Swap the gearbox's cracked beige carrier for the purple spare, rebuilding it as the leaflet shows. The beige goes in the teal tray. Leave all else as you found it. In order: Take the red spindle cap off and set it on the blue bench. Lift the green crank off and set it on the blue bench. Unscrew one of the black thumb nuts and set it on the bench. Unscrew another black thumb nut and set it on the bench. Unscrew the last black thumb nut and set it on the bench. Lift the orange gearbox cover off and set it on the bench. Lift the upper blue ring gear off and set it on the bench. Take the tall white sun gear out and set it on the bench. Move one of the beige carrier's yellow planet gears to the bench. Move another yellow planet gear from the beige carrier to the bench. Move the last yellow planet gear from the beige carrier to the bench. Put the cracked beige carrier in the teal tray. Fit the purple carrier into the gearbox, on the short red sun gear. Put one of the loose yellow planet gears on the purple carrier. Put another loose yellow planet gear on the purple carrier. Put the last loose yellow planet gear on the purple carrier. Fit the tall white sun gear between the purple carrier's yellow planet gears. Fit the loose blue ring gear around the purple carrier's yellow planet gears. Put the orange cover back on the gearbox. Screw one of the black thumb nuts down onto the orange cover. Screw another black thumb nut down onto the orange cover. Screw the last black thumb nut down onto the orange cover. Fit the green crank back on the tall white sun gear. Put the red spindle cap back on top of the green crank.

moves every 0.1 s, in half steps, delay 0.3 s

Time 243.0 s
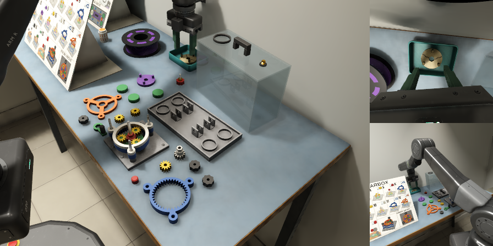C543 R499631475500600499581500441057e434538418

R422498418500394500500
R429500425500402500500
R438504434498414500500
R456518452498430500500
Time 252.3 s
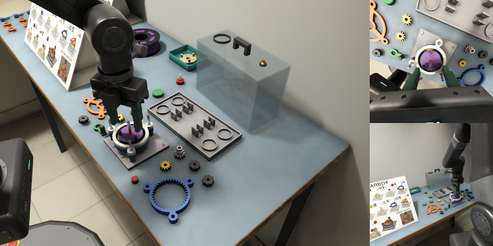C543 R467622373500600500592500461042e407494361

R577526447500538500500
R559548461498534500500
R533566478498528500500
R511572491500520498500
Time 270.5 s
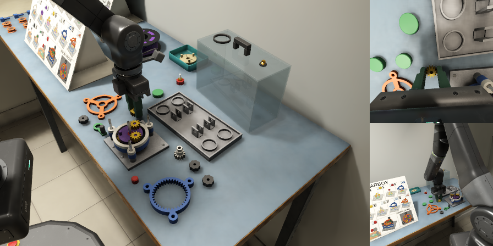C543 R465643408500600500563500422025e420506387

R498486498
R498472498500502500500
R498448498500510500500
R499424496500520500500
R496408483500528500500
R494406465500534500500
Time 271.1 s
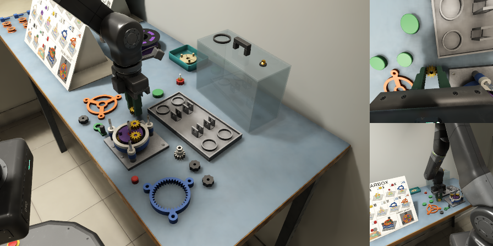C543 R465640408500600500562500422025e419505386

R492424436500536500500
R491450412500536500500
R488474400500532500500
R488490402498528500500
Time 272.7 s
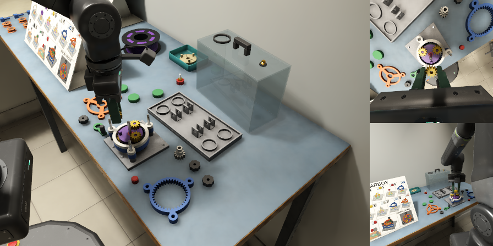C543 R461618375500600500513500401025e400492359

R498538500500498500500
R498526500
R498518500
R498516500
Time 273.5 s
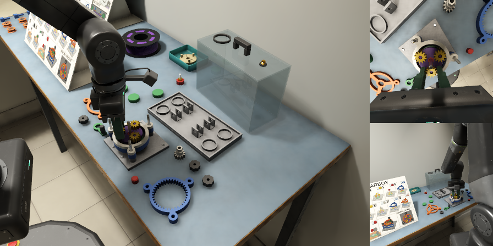C543 R461631375500600500515500401025e411495365

R498498500500500500510
hold
hold
hold
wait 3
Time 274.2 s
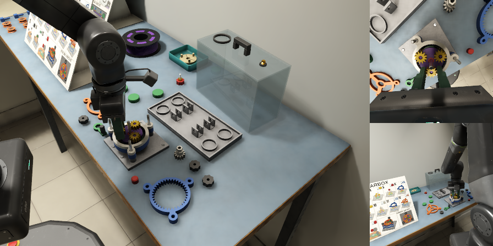C543 R461631376500600500515500401031e411496366

hold
R500484498
R500468498500498500493
R500448498500496500500
R504440499500492500500
R527452493500484500500
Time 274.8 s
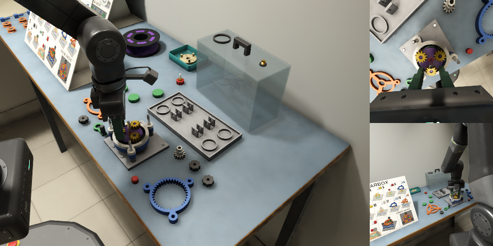C543 R462629375500600500515500401035e410495365

R556472487500476500500
R591490481500468500500
R612500476500462500500
R616514474500462500500
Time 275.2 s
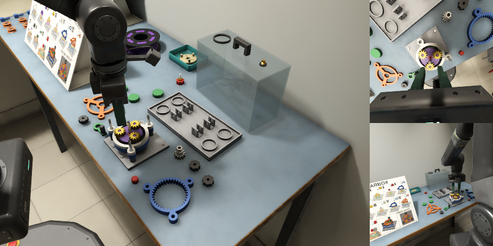C543 R465619374500600500524500403028e403493360

R602530476500462500500
R570550485500468498500
R541562491500476498500
R517552496500486498500
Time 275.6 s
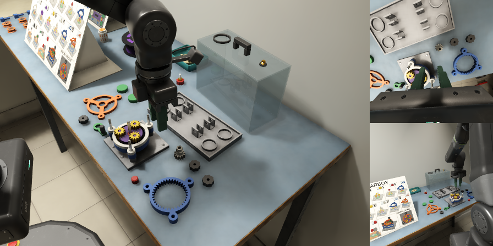C543 R489620370499600500549501413028e418498362

R504534499498492498500
R498514500
hold
hold
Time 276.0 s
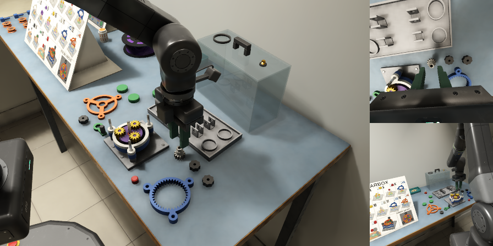C543 R497631368499600500562501422028e433505364

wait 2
R498508500
R498518500
R500526498
R500528498
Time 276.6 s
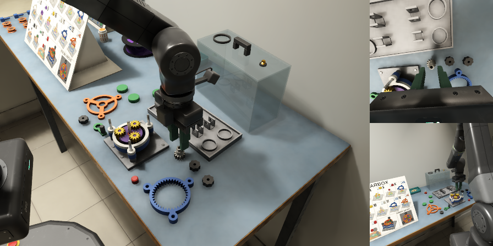C543 R497632368500600500563500422028e434506365

R498524500
R498518500
R498510500
hold
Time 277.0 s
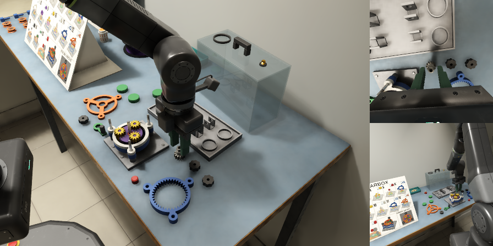C543 R497638368500600500563500422028e437508366

R498498500
R498498500500500500472
hold
hold
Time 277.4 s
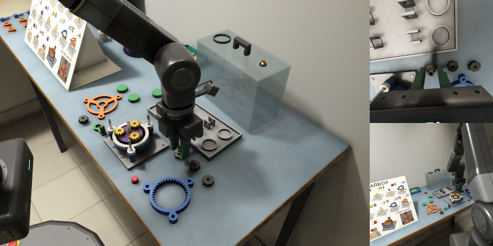C543 R497640368500600500563500422028e439510366

hold
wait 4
R498484500
R498464500502502500500
R494432501500504500500
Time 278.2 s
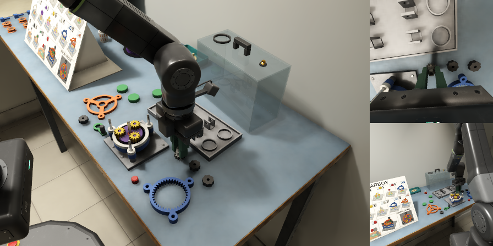C543 R497640368500600500563500422016e439510366

R488408502500506500500
R465404510500508500500
R437416516500508500500
R410444523500508500500
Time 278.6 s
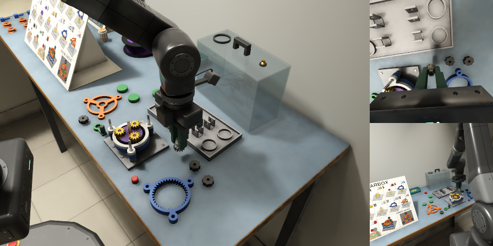C543 R497630368500600500561500421016e434506365

R394472529500508502500
R402492526500506502500
R421500520500504500500
R450510512502504500500
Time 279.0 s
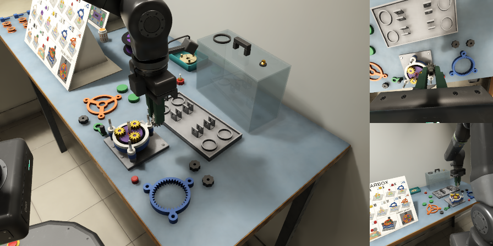C543 R482615372500600500556500417016e415496361

R475516505
R494512501
hold
hold
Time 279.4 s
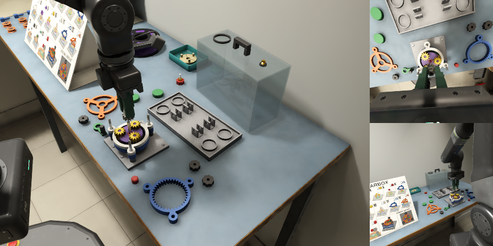C543 R467616376500600500554500416016e403492360

R498500500
R498500500500498500500
R498504500500490500500
R500510500500484500500
R500518500500488500500
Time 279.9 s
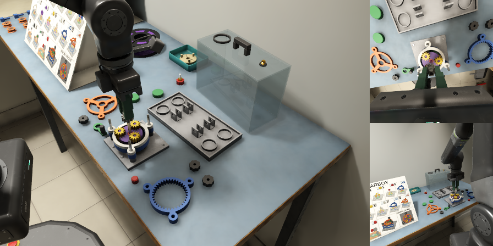C543 R467617376500600500554500416016e404493360

R500526500
R498530500
R498532500
R498526500
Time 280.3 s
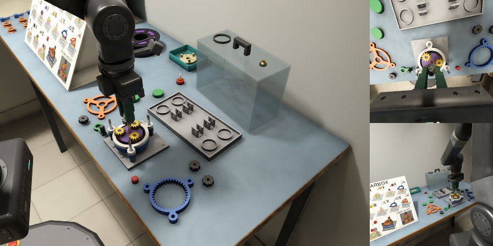C543 R467620376500600500561500420016e405493361

R498520500
R498516498
R498512498
R498506500
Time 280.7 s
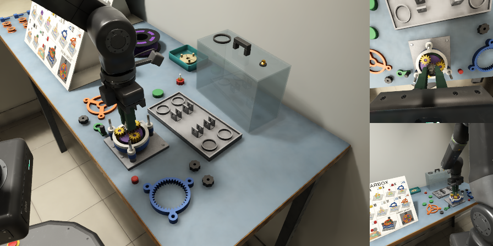C543 R467626376500600500560500420016e410495364

hold
hold
R498500500500506500500
R500500500500514500500
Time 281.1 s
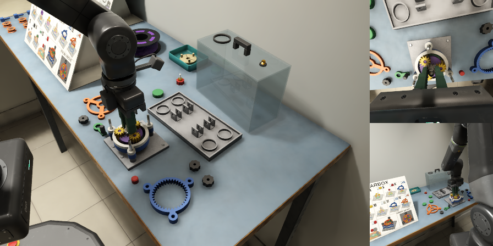C543 R467628376500600500560500420016e412496365

R500498500500518500500
R498498500500518500500
hold
R498500498500504500500
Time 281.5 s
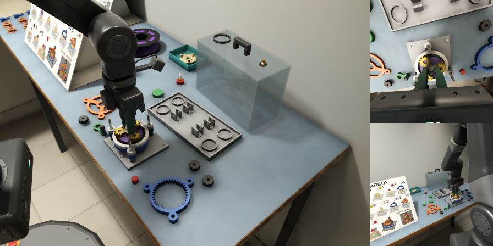C543 R467629376500600500555500417016e412496365

hold
hold
R498498500500500500512
hold
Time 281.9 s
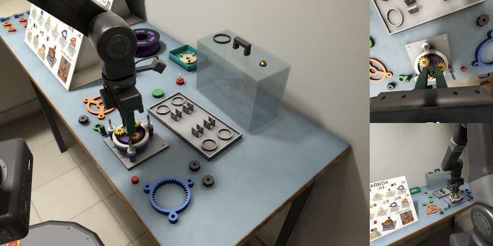C543 R467629376500600500549500413016e412496365

hold
hold
R500500500
hold
hold
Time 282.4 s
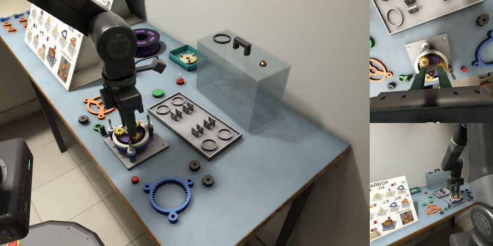C543 R467628376500600500549500413028e412496365

hold
R498486500
R498472498500500500540
R501456494500498500540
R508450487500496500540
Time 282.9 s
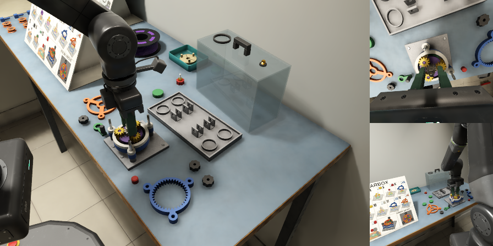C543 R467629376500600500549500413028e412496365

R520462468500496500540
R535482446500494500540
R552494422500492500540
R562498405500490500533
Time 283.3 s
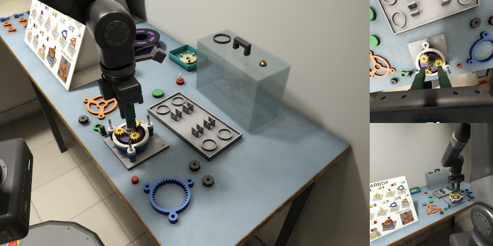C543 R468620375500600500550500414028e407494361

R567504398500490500500
R567512400498490500500
R557534414498490500500
R542556435498492498500
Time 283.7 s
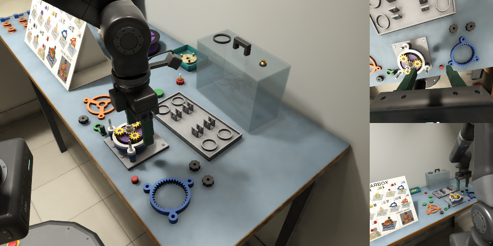C543 R478618360499600501555501417068e412495357

R525566459498494498500
R513564479
R505548493500496500500
R500530498
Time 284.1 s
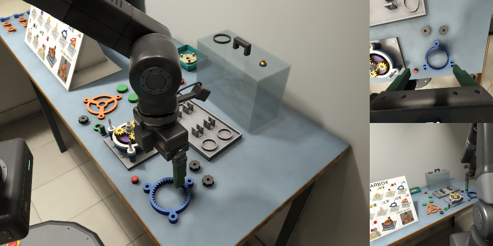C543 R490625341499600501561501421100e426500351

R498512500
R496504501
hold
hold
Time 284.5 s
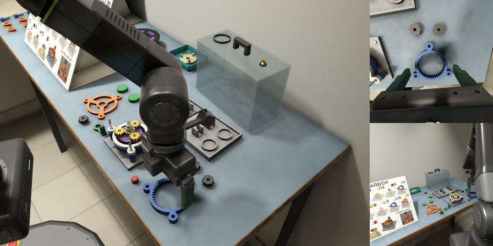C543 R493636338499600501563501422100e435505350

hold
R498498500
hold
R498498502
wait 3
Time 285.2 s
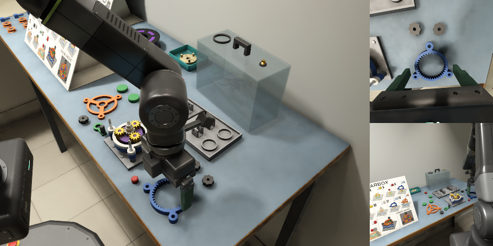C543 R492636338499600500563501422100e436506351

R498506500
R498514500
R498522500
R498524500
R496522500
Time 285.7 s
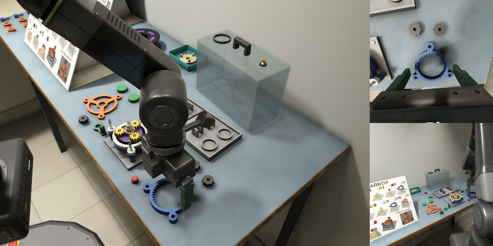C543 R492637339499600500563501422100e436506351

R498516500
R498508500
hold
hold
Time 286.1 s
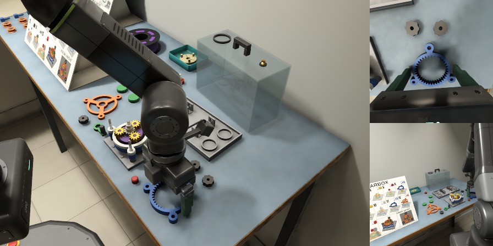C543 R492642338499600500563501422100e440508351

R498498500500500498460
R498498500500500498460
R498498500500500500460
hold
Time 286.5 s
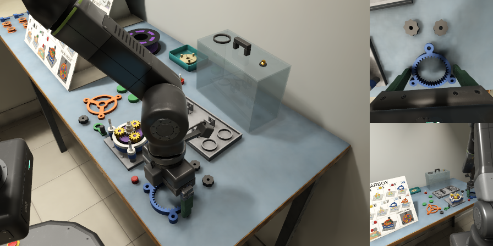C543 R492643338500600500563501422100e441509351

R498498502498500500490
R498498502498500500490
R498498500500500500490
hold
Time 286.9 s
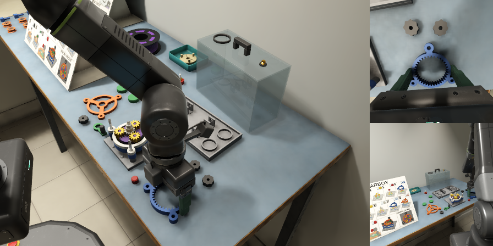C543 R492643338500600500563500422087e440509351

hold
hold
hold
hold
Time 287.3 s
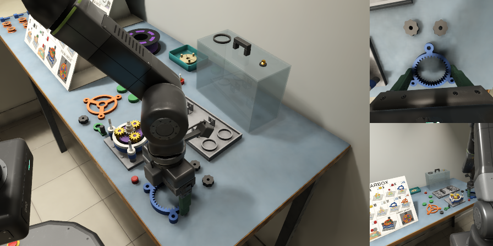C543 R492643338500600500563500422087e440509351

R498488502
R498472502
R498448502
R496426503
R486412514
R476412531
R463430556
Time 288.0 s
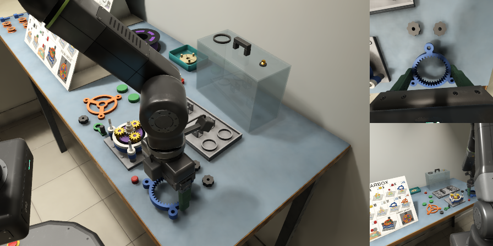C543 R492637339500600500563500422087e436506351

R450454574
R438476589
R434492595
R436498591
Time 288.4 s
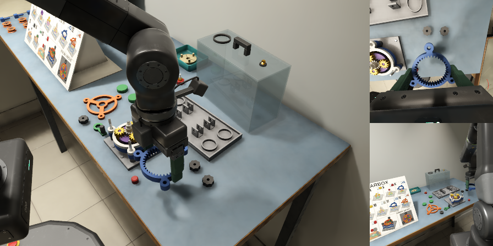C543 R488620345500600500563500422087e421498353

R443500582
R455502567
R466506550
R478510530
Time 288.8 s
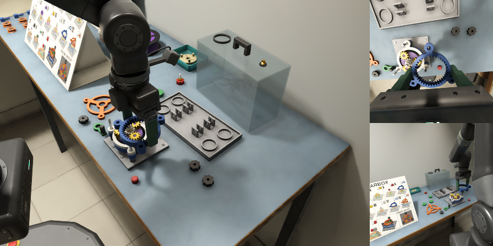C543 R475617364500600499563499422087e409494358

R490514513
R498510504
hold
hold
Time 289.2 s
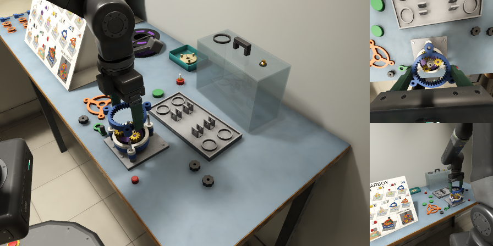C543 R467618376500600500563500422087e405493361

R498508498
R498518498500502500500
R500526500
R500526500
